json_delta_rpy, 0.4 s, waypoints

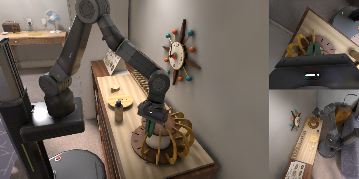R 423 -395 161, -16 -13 -98, -62 79 0, 5. Base. Camera 196 -855 655, 28 82 -49, 95 -31 4

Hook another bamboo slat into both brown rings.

{"arm": {"position": {"x": 0.1, "y": 0.2, "z": -3.4}, "rotation": {"roll": 0.1, "pitch": -0.2, "yaw": 0.6}, "grip": 0.00}, "base": {"forward": 0.2, "left": -0.3, "turn_left": 0.0}}
